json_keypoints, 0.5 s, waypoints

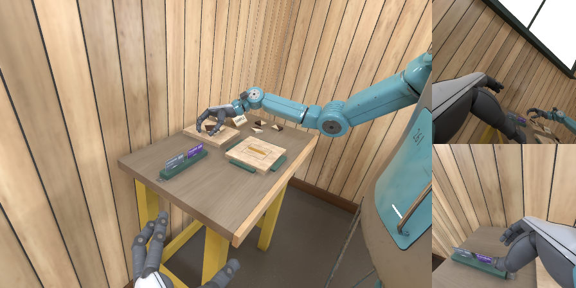R 635 -270 101, 18 74 -64, 97 -24 0, 39, tips 15 20 124, 21 73 125, 4 74 125. L 426 243 199, 6 -99 -12, -95 -2 -32, 96, tips 15 12 123, 21 -106 124, 4 -106 125. Base. Camera 344 433 476, 29 -82 -49, -93 -37 8
{"right": {"points": [612.7, -358.8, 178.1, 606.2, -262.5, 101.0, 663.2, -276.6, 100.9], "thumb": [15.2, 19.9, 124.1], "index": [21.1, 73.5, 125.4], "middle": [4.1, 73.7, 125.1]}, "left": {"points": [418.8, 362.1, 213.1, 371.3, 241.8, 180.8, 481.3, 244.5, 217.3], "thumb": [15.1, 11.9, 123.1], "index": [21.2, -105.6, 124.3], "middle": [4.1, -106.1, 125.3]}, "base": [0.0, 0.0, 0.000]}

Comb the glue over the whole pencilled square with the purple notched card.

{"right": {"points": [622.0, -318.7, 134.6, 624.4, -225.0, 56.7, 665.5, -235.6, 56.8], "thumb": [15.4, 27.9, 124.1], "index": [21.1, 62.7, 125.4], "middle": [4.2, 62.8, 125.2]}, "base": [-0.1, -0.2, 0.000]}
